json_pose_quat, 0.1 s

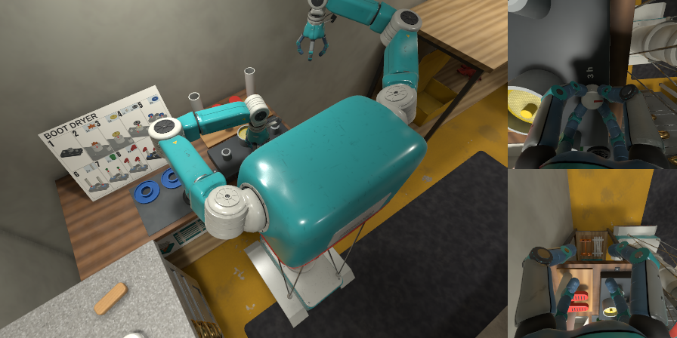R 493 -363 249, 0 0 -100, -69 72 0, 60, tips 0 -37 123, 37 0 123, 0 37 123, -37 0 123. L 330 13 80, 0 1 -100, -77 -64 -1, 24, tips 0 18 123, 18 0 123, 0 -19 123, -19 0 123. Base. Camera -196 328 914, 47 -25 -85, -55 -83 -6
{"right": {"position": [0.493, -0.363, 0.249], "rotation": [0.000, -0.374, 0.928, 0.002], "gripper": 0.060, "thumb": [0.000, -0.037, 0.123], "index": [0.037, 0.000, 0.123], "middle": [0.000, 0.037, 0.123], "ring": [-0.037, 0.000, 0.123]}, "left": {"position": [0.330, 0.013, 0.080], "rotation": [0.006, -0.905, 0.425, 0.002], "gripper": 0.024, "thumb": [0.000, 0.018, 0.123], "index": [0.018, 0.000, 0.123], "middle": [0.000, -0.019, 0.123], "ring": [-0.019, 0.000, 0.123]}, "base": [0.000, 0.000, 0.000]}

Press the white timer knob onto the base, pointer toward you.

{"right": {"position": [0.494, -0.363, 0.249], "thumb": [0.000, -0.037, 0.124], "index": [0.037, 0.000, 0.124], "middle": [0.000, 0.037, 0.124], "ring": [-0.037, 0.000, 0.124]}, "left": {"position": [0.331, 0.013, 0.074], "gripper": 0.009, "thumb": [0.000, 0.004, 0.115], "index": [-0.003, 0.000, 0.111], "middle": [-0.001, 0.002, 0.112], "ring": [0.004, 0.000, 0.110]}}
